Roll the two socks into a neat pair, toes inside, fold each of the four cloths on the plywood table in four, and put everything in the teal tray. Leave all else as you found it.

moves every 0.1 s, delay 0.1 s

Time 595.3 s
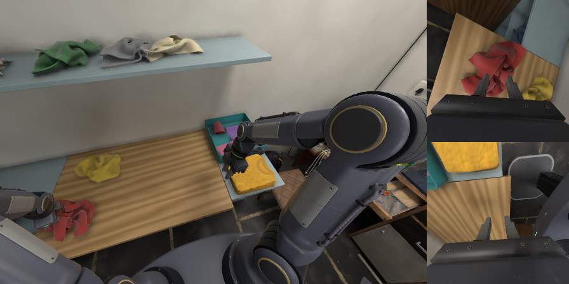C547 R511641335471595491529500404029e554533288 L336666301455588515451462579038e399550267

L506506494506482502500
L505506493507482502500
L506507493507482502500
L506506494506483502500
L506506494506483502500
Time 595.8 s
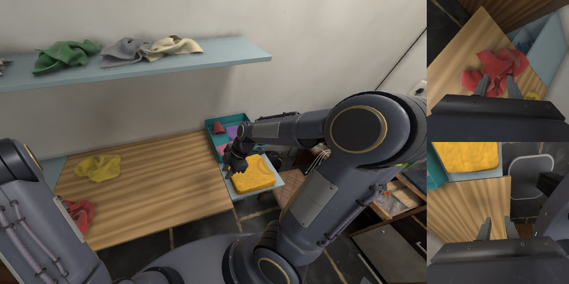C547 R511641335470595491529500404029e554533287 L339671297448585508429451551038e412555286

L506507493506482502500
L506507494506482502500
L506506494506482502500
L506506494506483502500
L506507494506483502500
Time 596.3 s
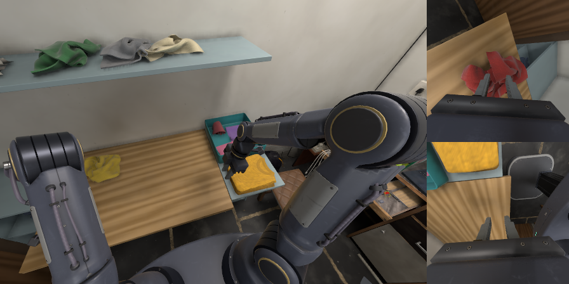C547 R511641335470595491529500404029e554533287 L342674295444583501420445523035e418560295

L506507493506483502500
L506507494507482502500
L506506494506483502500
L504504496504490501500
hold
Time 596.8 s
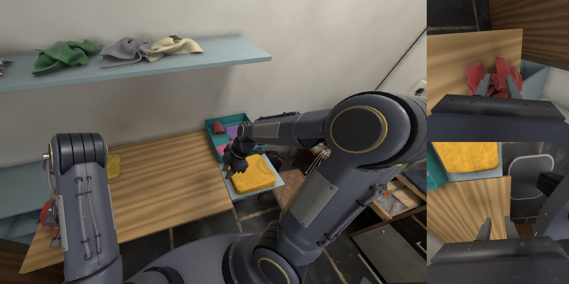C547 R511641335470595491529500404029e554533287 L345678292442581492420441491035e424567303

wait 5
L500500499
hold
hold
hold
L496503498500503501500
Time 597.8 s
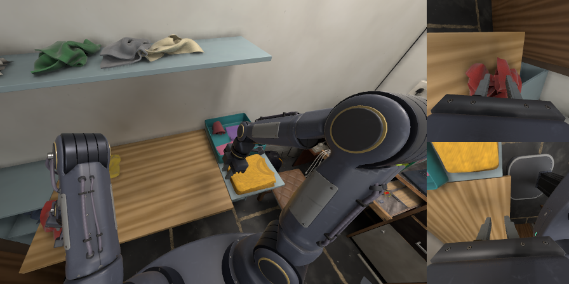C547 R511641335470595491529500404029e554533287 L345679292442581491420441488035e424568303

L492508496500507502500
L491511494500508502500e486510502
L491511494500508503500e483510500
L490510494500508503500e483510500
L490510495500509502500e484511500
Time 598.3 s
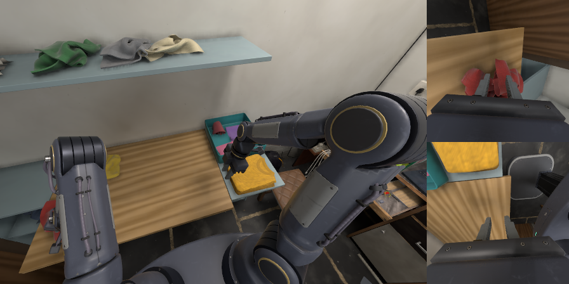C547 R511641335470595491529500404029e554533287 L341683290439579497421439496035e419571304

L491510495500509502500e484512500
L492509496500508502500
L495505497
hold
hold
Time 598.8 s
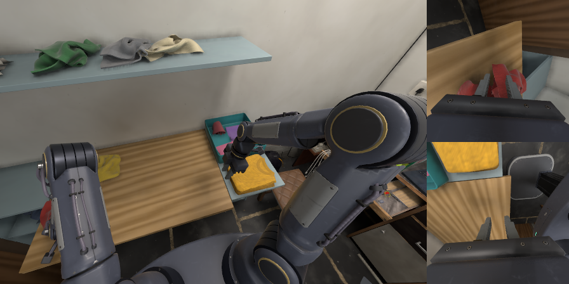C547 R511641335470595491529500404029e554533287 L337688288436577506423436507035e412577304

hold
hold
L499502501
L498504503
L497505503
L497504503
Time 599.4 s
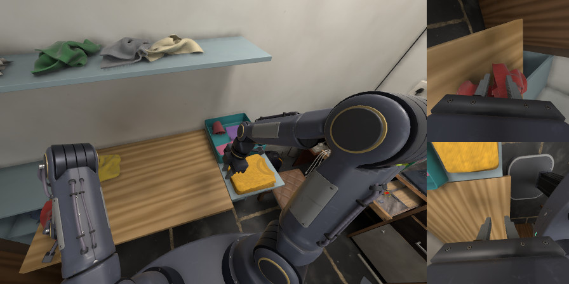C547 R511641335470595491529500404029e554533287 L336689289436577505423436507035e411578304

L496504502
L496502502
L496501502
L496500501
L495500500
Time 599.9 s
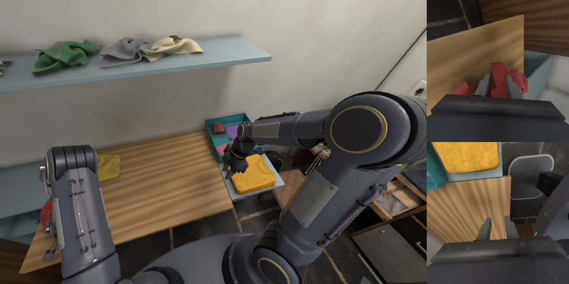C547 R511641335470595491529500404029e554533287 L334691290436577505423436507035e409580304

L494499500
L494499500
L494499499
hold
hold
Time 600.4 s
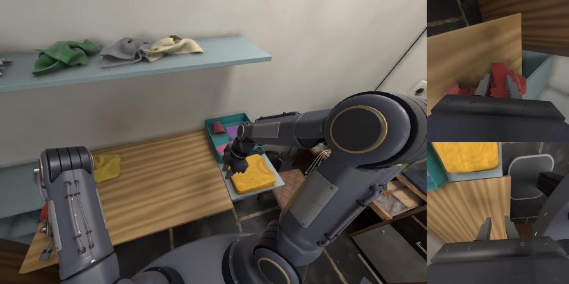C547 R511641335470595491529500404029e554533287 L331691290436577505423436507035e407580303

L500499500
hold
L501500499500500501483
L504502499
L506503499500500500465
L507504498
L507504498
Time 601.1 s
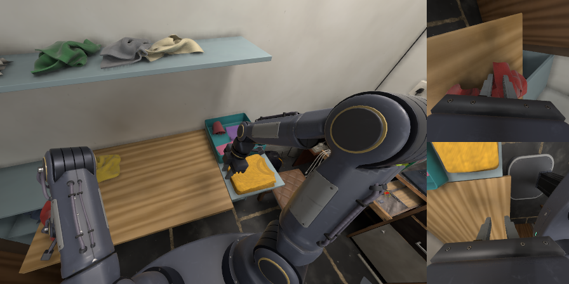C547 R511641335470595491529500404029e554533287 L332692290436577505424436507014e408581304

L505503499
hold
hold
L501500499
hold
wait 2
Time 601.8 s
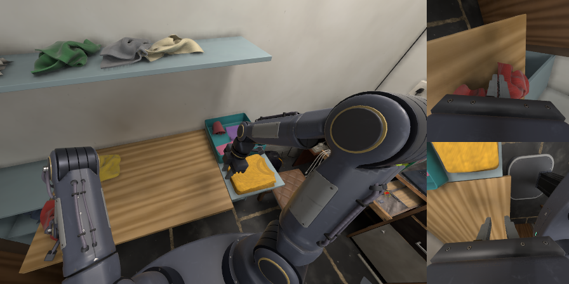C547 R511641335470595491529500404029e554533287 L333693290436577505424436507003e409582305

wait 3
L501492500
L501483500
L501477499
L500476498
L500474499e507479491
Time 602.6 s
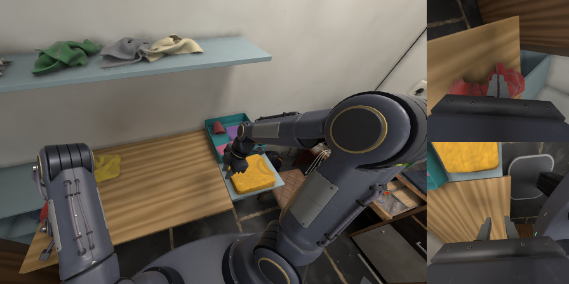C547 R511641335470595491529500404029e554533287 L334685290436577505423436507002e410574301

L500473500500501500500
L501470500498502499500
L502468501496504498500
L503465502495505497500
L504463503495505497500
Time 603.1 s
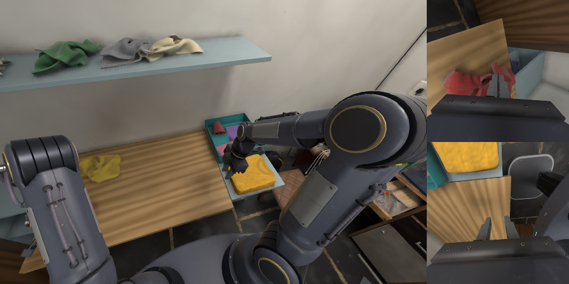C547 R511641335470595491529500404029e554533287 L334671291438578505423438513002e413562294

L505460504495505497500
L506459505495505496500
L507459506495505496500
L507460506495505497500e511476466
L508461506494505497500e510480468
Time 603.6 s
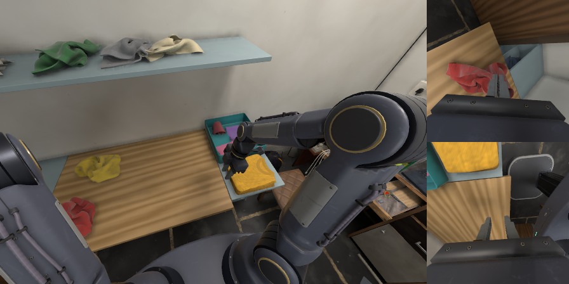C547 R511641335470595491529500404029e554533288 L337648294444583503420446527002e420542273

L509462506494505497500e508484471
L511463508493506498500e509486474
L513465508493508499500e510489478
L516465509492509499500e511490479
L518465509492509500500
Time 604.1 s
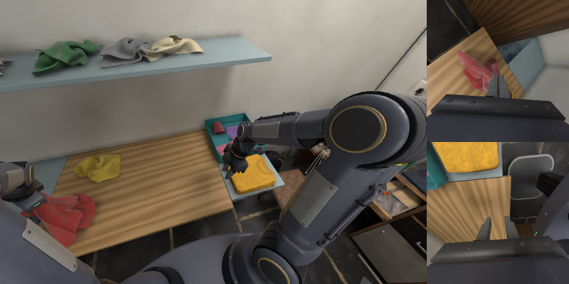C547 R511641335470595491529500404029e554533288 L342631298448585500422452541002e424536262

L521465511491510500500
L524465512491510500500
L526467513492509499500
L527468512492509499500
L529469513492509499500
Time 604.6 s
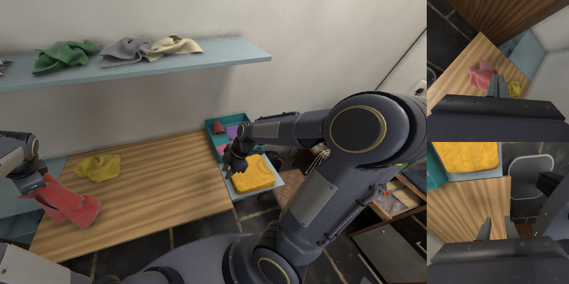C547 R511641335470595491529500404029e554533288 L356611305448585496432462563002e430531250

L530471513492509500500
L530474512491509500500
L531475512491510500500
L531477511492509499500
L533478511492509499500
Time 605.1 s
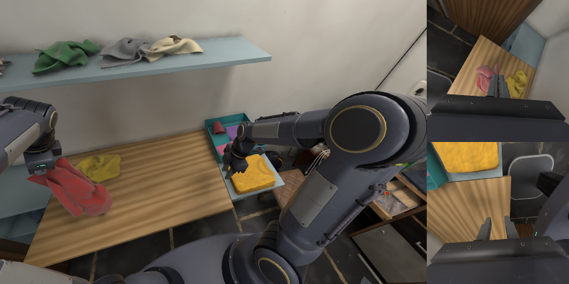C547 R511641335470595491529500404029e554533288 L370598312447585492443472577002e433531247

L533480511492509499500
L535480511492509499500
L537481511491509499500
L538483511491509499500
L539484512492509499500
